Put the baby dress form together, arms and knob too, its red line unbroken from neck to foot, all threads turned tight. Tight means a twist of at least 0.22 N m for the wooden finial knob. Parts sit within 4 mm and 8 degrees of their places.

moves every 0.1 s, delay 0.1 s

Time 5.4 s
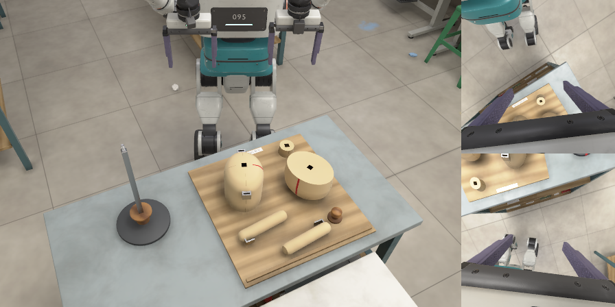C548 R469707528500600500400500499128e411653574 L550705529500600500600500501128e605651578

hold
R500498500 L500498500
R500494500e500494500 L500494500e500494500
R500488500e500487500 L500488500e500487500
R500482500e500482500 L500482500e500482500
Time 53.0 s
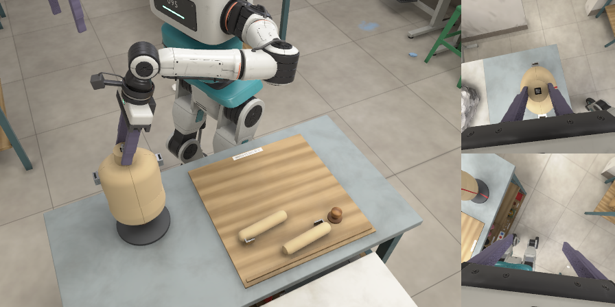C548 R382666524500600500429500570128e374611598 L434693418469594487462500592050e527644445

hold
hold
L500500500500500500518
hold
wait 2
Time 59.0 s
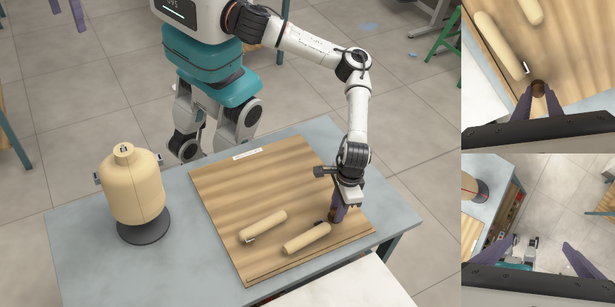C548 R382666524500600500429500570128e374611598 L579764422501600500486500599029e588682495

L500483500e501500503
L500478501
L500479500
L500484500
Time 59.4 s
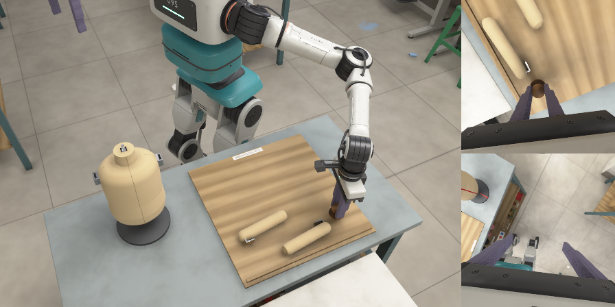C548 R382666524500600500429500570128e374611598 L579756422501600500486500599029e589681496

L499491500
hold
hold
hold
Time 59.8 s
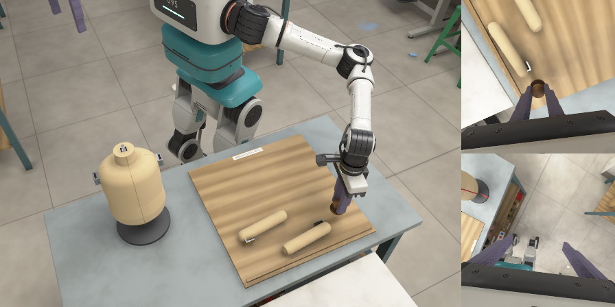C548 R382666524500600500429500570128e374611598 L579753422501600500486500599029e589681496

L496495499
L490489497500499500500
L477483493500495500500e497499490
L464480490500491500500e494499482
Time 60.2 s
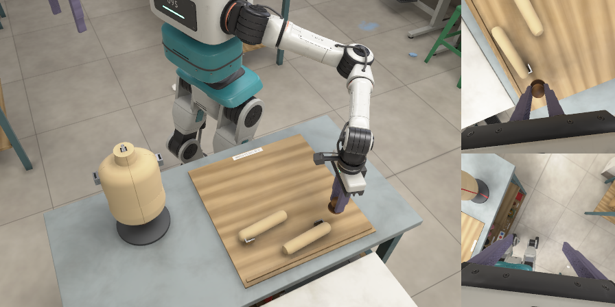C548 R382666525500600500429500570128e374611598 L574749420500600500482500598029e588680494

L454478487500483500500e492495477
L448477486500475501500e489491471
L446477487500470501500e487491470
L446476488500467500500e485488469
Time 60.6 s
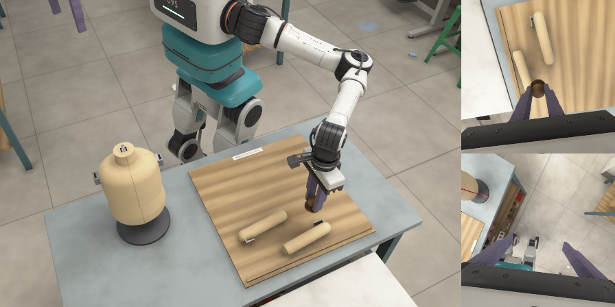C548 R382666524500600500429500570128e374611598 L549738414501600500445501583029e584677482

L447475488500465500500e482484467
L446474489500465501500e479483467
L446473490500465501500
L448472492500465501500
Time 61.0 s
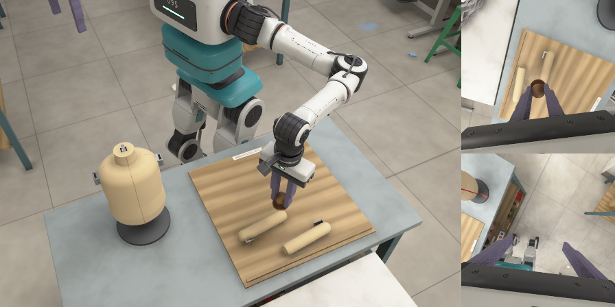C548 R382666524500600500429500570128e374611598 L528727410501600500413501550029e574669467

L448471493500465501500
L448471494500465500500
L449470496500465500500
L449468497500465500500
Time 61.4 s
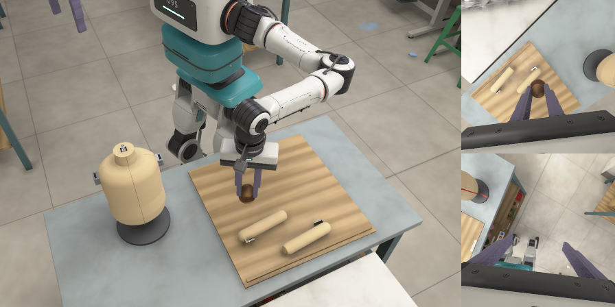C548 R382666524500600500429500570128e374611598 L505714407501600501400501499029e561659455

L450467498500465501500e464473482
L450467500500465500500
L450466502499465500500
L451467505500465500500
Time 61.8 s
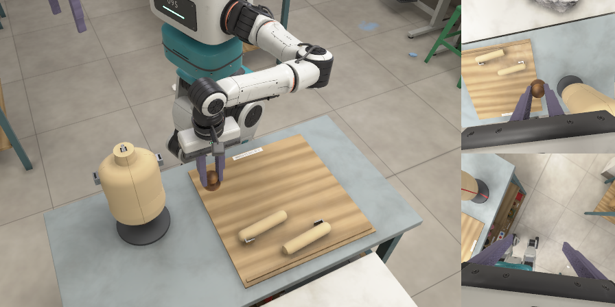C548 R382666524500600500429500570128e374611598 L480698407500600501418501443029e543648448

L451466506500465501500
L451466507500465501500
L451467509499466500500
L451468512499467500500
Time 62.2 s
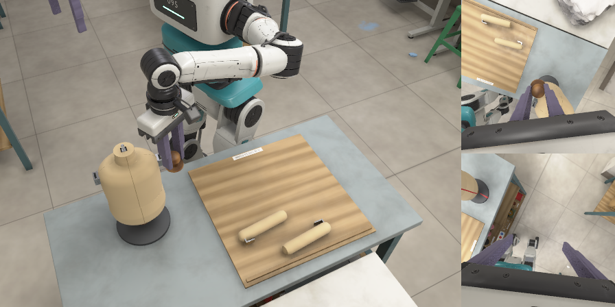C548 R382666524500600500429500570128e374611598 L458683411500600500458500409029e524638446

L451471514500471500500
L452475515500476500500
L459484515500484501500
L468494513499492501500
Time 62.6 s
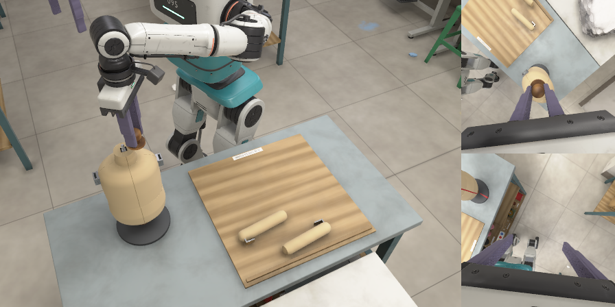C548 R382666524500600500429500570128e374611598 L441674416500600500486500401029e503631450

L481504508500497501500
L491509504500499500500
L497507501
L500503500
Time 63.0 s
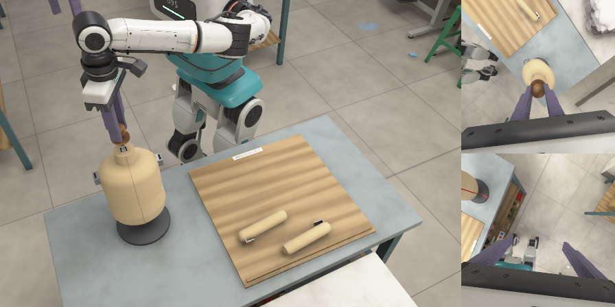C548 R382666524500600500429500570128e374611598 L435676419500600500489500401029e499631451

Le502497501
hold
hold
L499504499
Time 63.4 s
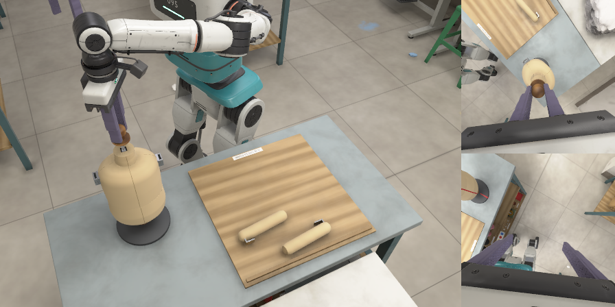C548 R382666524500600500429500570128e374611598 L435676419500600500489500401029e500630451

L499507499501500500500
L500509499
L500508499
L500508500
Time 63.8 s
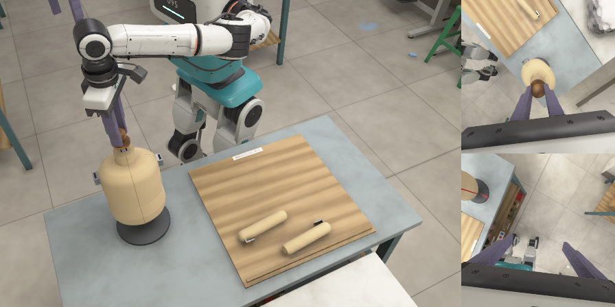C548 R382666524500600500429500570128e374611598 L435680418500600501489501401029e500632450

L500509500
L500509500
L500508500
L500505500
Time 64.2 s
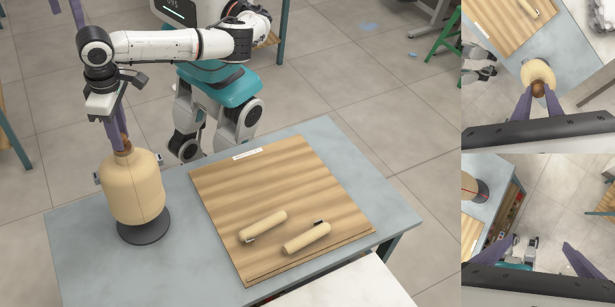C548 R382666524500600500429500570128e374611598 L435683418500600501489501401030e501633449

hold
hold
L500501500500523500500
L500501500500547500500
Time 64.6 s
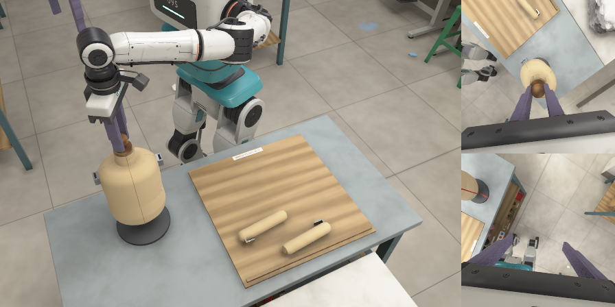C548 R382666524500600500429500570128e374611598 L435683418500600501466501406029e501634449

L500501500500555500500
L500501499500556500500
L500501499500556500500
L500501499500555500500
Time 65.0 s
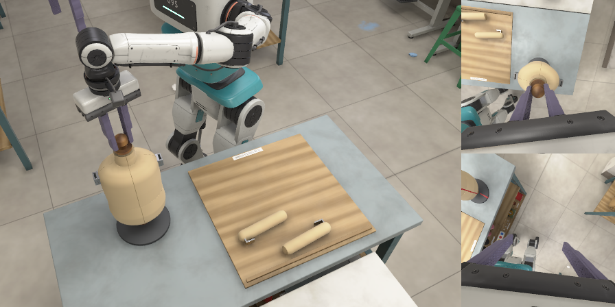C548 R382666525500600500429500570128e374611598 L435684419501600501407501463029e501636448

L500501499500555500500
L500501499500555500500
L499501499500556500500
L499501499500556500500e500500500
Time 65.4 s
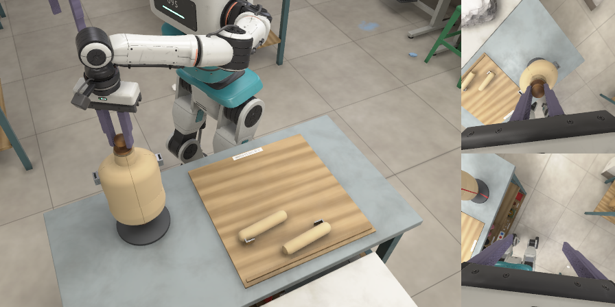C548 R382666525500600500429500570128e374611598 L435684419501600500406501535029e500637448

L499501499500555500500
L499501499500555500500
L499501499500556500500
L499501499500556500500
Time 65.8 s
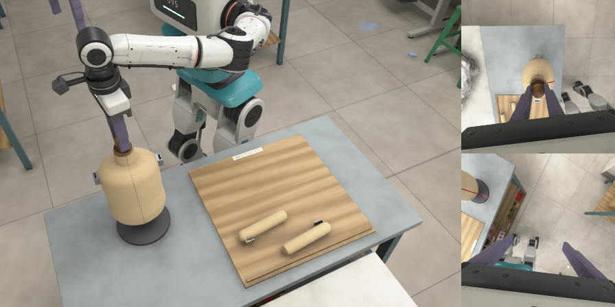C548 R382666525500600500429500570128e374611598 L435684418501600499474501597029e501638447

L499501499500555500500
L499501499500555500500
L498501499500556500500
L498501499500556500500
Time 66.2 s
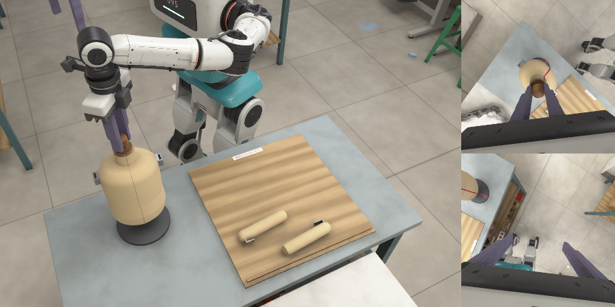C548 R382666525500600500429500570128e374611598 L435684418500600499546501589029e501640447

L498500499500555500500
L499500500500555500500e501499500
L499500500500556500500
L499500500500556500500
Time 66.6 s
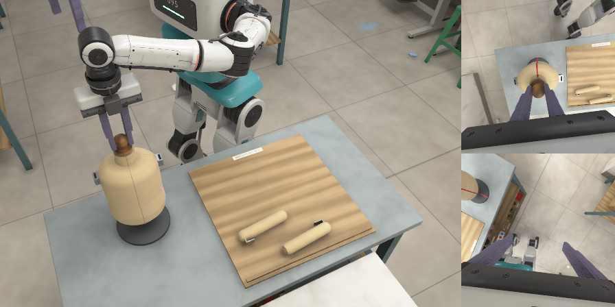C548 R382666524500600500429500570128e374611598 L435684418499600499599501514029e501640446

L499500500500555500500
L499500500500555500500
L499500500500556500500
L499500500500552500500
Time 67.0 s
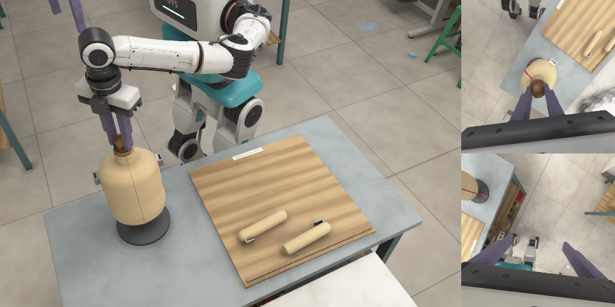C548 R382666524500600500429500570128e374611598 L435684418499600500583501444029e501641446

L499500500500532500500
L499500500500511500500
hold
hold
